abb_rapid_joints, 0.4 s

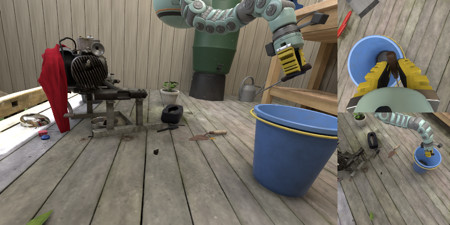R joints 4 11 -30 17 135 27 -10, 674 252 406, 40 23 -89, 48 -88 -1, 13. Torso joints 145. Camera 1155 -158 403, -95 12 -29, 9 99 9
MoveAbsJ [3.8,10.8,-30.0,16.6,135.1,27.3,-10.5], vmax, fine, tool0;
g_MoveTo 13.0;
Set_torso [144.8];

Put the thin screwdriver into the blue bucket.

MoveAbsJ [-2.4,13.9,-27.3,10.1,136.1,22.1,13.6], vmax, fine, tool0;
g_MoveTo 7.4;
Set_torso [146.4];
